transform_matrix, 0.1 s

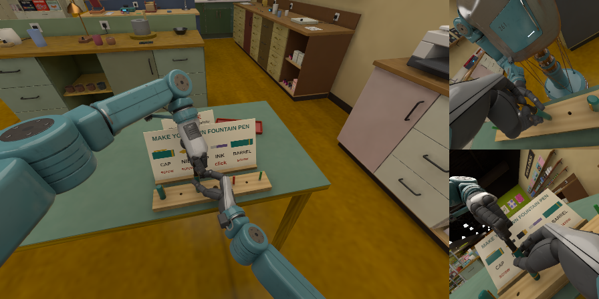R 491 36 81, 52 85 -10, 86 -51 10, 10, tips 17 37 125, 22 62 127, 5 60 129. L 496 35 125, -1 0 -100, 88 47 0, 1, tips 18 -35 106, 19 -56 108, 6 -44 63. Base. Head -6 43. Camera 146 -8 520, 73 -7 -68, -10 -99 0
right matrix: -0.035 0.856 0.517 0.491 0.136 -0.508 0.851 0.036 0.990 0.100 -0.098 0.081; gripper: 0.010; thumb: 0.017 0.037 0.125; index: 0.022 0.062 0.127; middle: 0.005 0.060 0.129
left matrix: -0.472 0.882 -0.006 0.496 0.882 0.472 0.002 0.035 0.005 -0.004 -1.000 0.125; gripper: 0.001; thumb: 0.018 -0.035 0.106; index: 0.019 -0.056 0.108; middle: 0.006 -0.044 0.063
base: 0.000 0.000 0.000
head: -0.101 0.751

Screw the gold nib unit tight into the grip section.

right matrix: -0.035 0.856 0.516 0.491 0.135 -0.508 0.851 0.036 0.990 0.099 -0.098 0.081; gripper: 0.000; thumb: 0.016 0.050 0.120; index: 0.021 0.056 0.125; middle: 0.005 0.052 0.126
left matrix: -0.473 0.881 -0.011 0.496 0.881 0.473 0.011 0.035 0.014 -0.005 -1.000 0.125; gripper: 0.000; thumb: 0.018 -0.036 0.106; index: 0.019 -0.054 0.107; middle: 0.006 -0.045 0.063
